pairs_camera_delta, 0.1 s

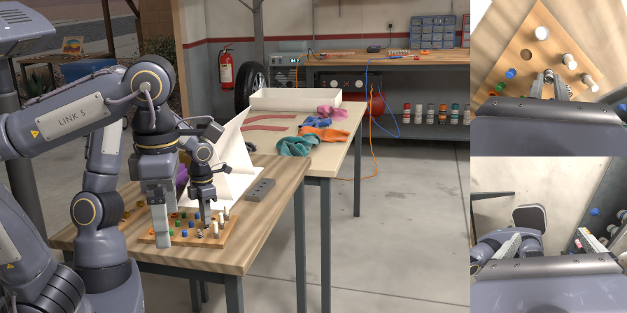R -107 102 779, 6 94 33, 3 33 -94, 110. L -91 192 1527, 7 94 32, 40 27 -87, 20. Base. Camera 723, -6 -94 -33

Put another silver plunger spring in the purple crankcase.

R: position x=-1 y=+0 z=+0 rotation rx=+0.0 ry=+0.0 rz=-0.1 | L: position x=-6 y=-36 z=-6 rotation rx=-0.1 ry=-0.5 rz=-0.2 grip=-20
